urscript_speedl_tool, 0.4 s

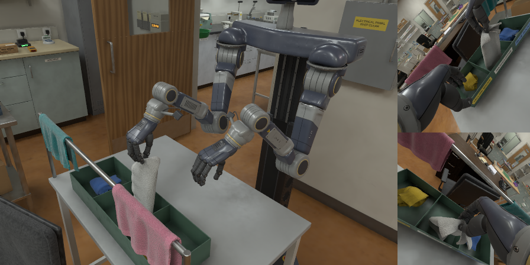R -172 552 849, 0 100 0, -73 0 -69, 3, tips 12 35 125, 23 53 126, 3 54 126, -13 48 122, -27 49 109. L 48 551 755, -8 100 -3, 95 9 31, 43, tips 15 -18 124, 21 -76 125, 4 -76 125, -13 -76 122, -27 -78 109. Base. Camera 794, 2 46 89, 100 -4 0

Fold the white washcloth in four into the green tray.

speedl(in_tool([0.000, 0.000, 0.000, 0.00, 0.00, 0.00]), a=5) # right
rq_move(255) # right
set_thumb([0.000, 0.000, 0.000]) # right
set_index([0.000, 0.000, 0.000]) # right
set_middle([0.000, 0.000, 0.000]) # right
set_ring([0.000, 0.000, 0.000]) # right
set_little([0.000, 0.000, 0.000]) # right
speedl(in_tool([0.000, 0.000, 0.000, 0.00, 0.00, 0.00]), a=5) # left
rq_move(140) # left
set_thumb([0.000, 0.000, 0.000]) # left
set_index([0.000, 0.000, 0.000]) # left
set_middle([0.000, 0.000, 0.000]) # left
set_ring([0.000, 0.000, 0.000]) # left
set_little([0.000, 0.000, 0.000]) # left
set_base([0.000, 0.000, 0.000])
